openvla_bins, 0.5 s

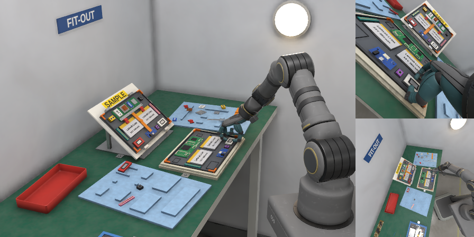R 188 85 1626, 0 94 35, -92 -14 37, 11, tips 15 23 91, 15 55 92, 6 38 53. Base. Camera 764, -3 -91 -41

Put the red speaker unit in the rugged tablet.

123 118 113 130 130 128 51 128 125 128 127 133 128 128 127 132 128 128 128
